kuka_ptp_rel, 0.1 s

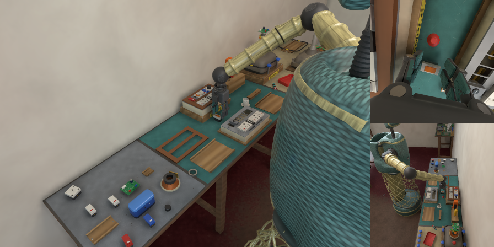R joints 102 34 49 98 -85 -55 -45, 752 -176 49, 1 -1 -100, -97 -25 -1, 53. Torso joints 717. Camera -212 623 933, 68 -40 -61, -55 -84 -6

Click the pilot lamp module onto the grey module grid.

PTP_REL {A1 -0.15, A2 -0.08, A3 -0.09, A4 -0.15, A5 -0.05, A6 0.16, A7 -0.03}
